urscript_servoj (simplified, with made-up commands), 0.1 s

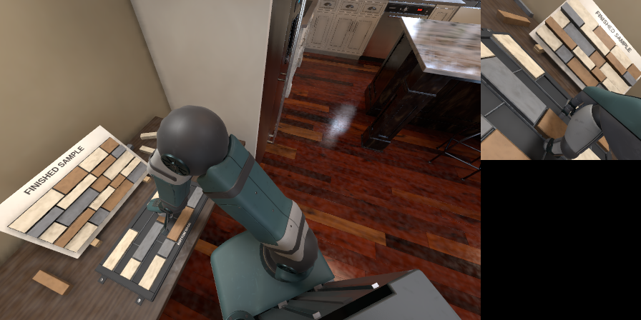R joints -48 31 131 -19 -3, 363 353 852, 3 -2 -100, 64 77 1, 27, tips 15 18 124, 15 73 126, 7 45 63. Torso joints 629. Base. Camera 10 149 1573, 57 -20 -80, -33 -94 0
servoj([-0.8335, 0.5356, 2.2907, -0.3371, -0.0572])
rq_move(185)
set_thumb([0.015, 0.018, 0.124])
set_index([0.015, 0.073, 0.126])
set_middle([0.007, 0.045, 0.063])
set_torso([0.629])
set_base([0.000, 0.000, 0.0000])

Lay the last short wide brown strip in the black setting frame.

rq_move(162)
set_thumb([0.015, 0.013, 0.124])
set_index([0.016, 0.081, 0.126])
set_middle([0.007, 0.044, 0.068])
